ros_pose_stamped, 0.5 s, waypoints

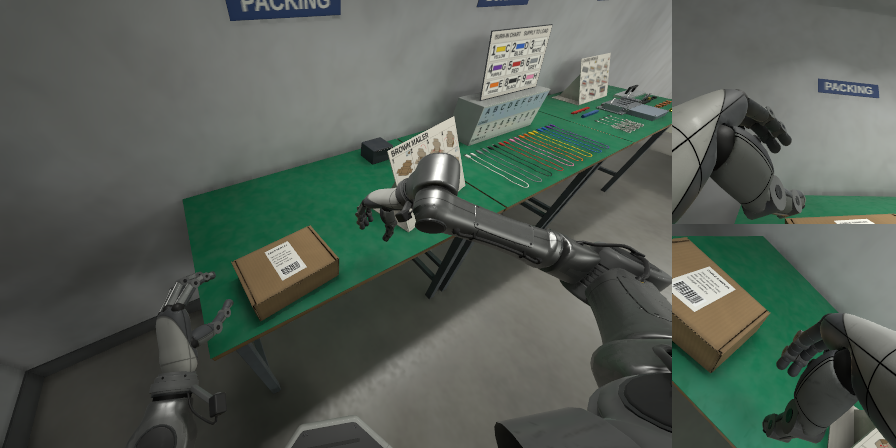R 558 -175 983, -2 -1 -100, 81 59 -2, 54, tips 13 16 134, 25 85 135, 7 86 135, -12 86 131. L 418 194 999, 87 -36 -34, -48 -44 -76, 53, tips 13 -16 134, 25 -85 135, 7 -85 135, -12 -86 131. Base. Head -8 45. Camera 134 -11 1450, 70 -10 -71, -14 -99 0
right_pose: {position: {x: 0.5584, y: -0.1747, z: 0.9827}, orientation: {x: -0.453, y: -0.892, z: 0.006, w: 0.007}}
right_gripper: {position: 0.0536}
right_thumb: {thumb_x: 0.0129, thumb_y: 0.0159, thumb_z: 0.1344}
right_index: {index_x: 0.0246, index_y: 0.0854, index_z: 0.1354}
right_middle: {middle_x: 0.0066, middle_y: 0.0861, middle_z: 0.1351}
right_ring: {ring_x: -0.0117, ring_y: 0.0863, ring_z: 0.1313}
left_pose: {position: {x: 0.4184, y: 0.1936, z: 0.9992}, orientation: {x: -0.643, y: 0.505, z: -0.554, w: 0.154}}
left_gripper: {position: 0.0529}
left_thumb: {thumb_x: 0.0129, thumb_y: -0.0162, thumb_z: 0.1342}
left_index: {index_x: 0.0247, index_y: -0.0852, index_z: 0.1353}
left_middle: {middle_x: 0.0068, middle_y: -0.0853, middle_z: 0.1352}
left_ring: {ring_x: -0.0116, ring_y: -0.0863, ring_z: 0.1314}
base: {forward: 0.0000, left: 0.0000, turn_left: 0.000}
head: {pan: -0.141, tilt: 0.784}

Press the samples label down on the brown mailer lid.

right_pose: {position: {x: 0.5575, y: -0.1935, z: 0.9816}, orientation: {x: -0.516, y: -0.857, z: 0.000, w: 0.001}}
right_thumb: {thumb_x: 0.0124, thumb_y: 0.0156, thumb_z: 0.1346}
right_index: {index_x: 0.0246, index_y: 0.0856, index_z: 0.1354}
right_middle: {middle_x: 0.0066, middle_y: 0.0863, middle_z: 0.1350}
right_ring: {ring_x: -0.0117, ring_y: 0.0865, ring_z: 0.1313}
left_pose: {position: {x: 0.4186, y: 0.1936, z: 0.9990}, orientation: {x: -0.644, y: 0.505, z: -0.554, w: 0.155}}
left_gripper: {position: 0.0531}
left_thumb: {thumb_x: 0.0128, thumb_y: -0.0167, thumb_z: 0.1342}
left_index: {index_x: 0.0246, index_y: -0.0848, index_z: 0.1353}
left_middle: {middle_x: 0.0067, middle_y: -0.0851, middle_z: 0.1351}
left_ring: {ring_x: -0.0116, ring_y: -0.0865, ring_z: 0.1315}
base: {forward: 0.0001, left: 0.0000, turn_left: 0.000}
